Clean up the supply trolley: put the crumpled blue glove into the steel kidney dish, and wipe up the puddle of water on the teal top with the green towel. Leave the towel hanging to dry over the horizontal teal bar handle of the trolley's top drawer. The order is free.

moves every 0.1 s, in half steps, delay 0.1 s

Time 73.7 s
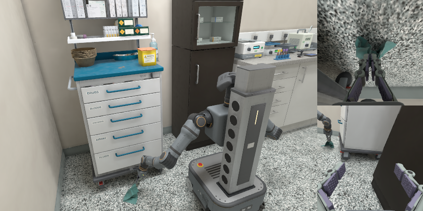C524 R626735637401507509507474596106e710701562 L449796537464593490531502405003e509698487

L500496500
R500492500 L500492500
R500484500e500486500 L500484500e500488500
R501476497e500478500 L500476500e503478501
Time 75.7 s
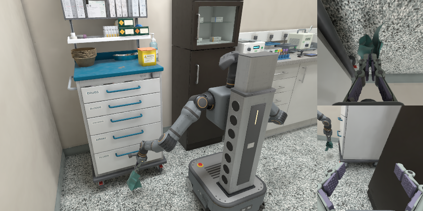C524 R626701637401507509507474596106e712669562 L449762537464593490531502405003e508665487

R499442498e500444500 L500442500e500444500
R500442500e500444500 L502442499e500444500
R502442499e500444500 L502442499e500444500
R502444499e498446501 L501442497e503446501
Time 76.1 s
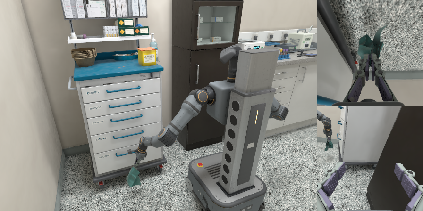C524 R626692637401507509507474596106e712660562 L449753537464593490531502405003e508656487

R502440499e500442500 L499440498e500442500
R500442500e498444501 L500442500e501444502
R499442498e500444500 L500442500e501444502
R499440498e500444500 L500440500e500444500
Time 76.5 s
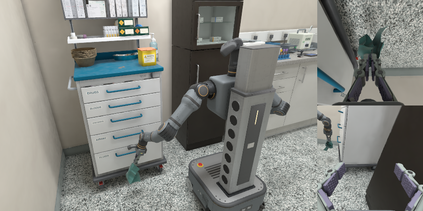C524 R626683637401507509507474596106e712651562 L449744537464593490531502405003e508647487

R501442497e500444500 L500440500e500444500
R502440499e503442501 L500438500e499442498
R502442499e500444500 L502442499e500444500
R502440499e500444500 L502440499e500444500
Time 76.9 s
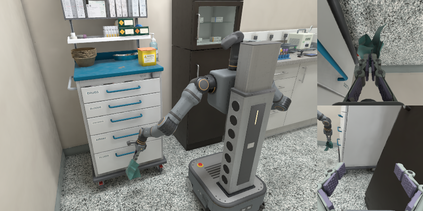C524 R626675637401507509507474596106e712642562 L449736537464593490531502405003e508638487

R502440499e500442500 L501440497e500442500
R502440499e500442500 L499440498e500442500
R502442499e498444501 L499440498e500444500
R500442500e497446499 L500442500e503446501
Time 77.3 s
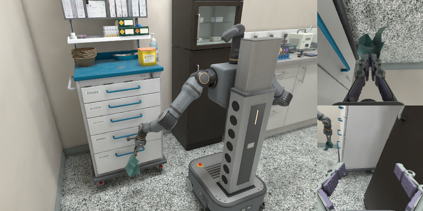C524 R626666637401507509507474596106e712632562 L449727537464593490531502405003e508628486

R499442498e498444501 L500440500e501444502
R499440498e500444500 L500440500e500444500
R501444497e497446499 L502444499e503446501
R502442499e500442500 L502440499e500444500
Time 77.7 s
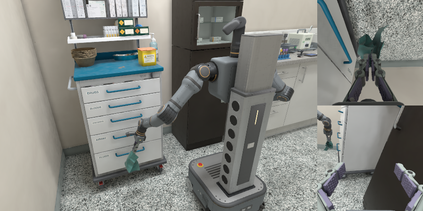C524 R626657637401507509507474596106e712623562 L449718537464593490531502405003e508619487

R502442499e498444501 L502442499e502444499
R502442499e498444501 L500440500e500444500
R502442499e497446499 L500444500e503446501
R501448497e495448497 L500446500e505450503
